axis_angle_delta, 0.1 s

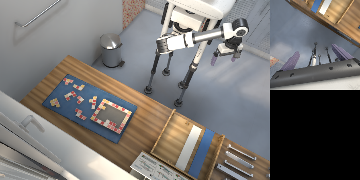R 450 313 444, 0 9 -100, 69 -72 -6, 110. Base. Camera 1315 227 1263, -46 -23 -85, -52 85 5

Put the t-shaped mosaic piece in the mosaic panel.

position: 0.0 0.0 0.0; rotation: 0.72 0.69 -0.03 0.1
base: 1.5 -3.9 3.7
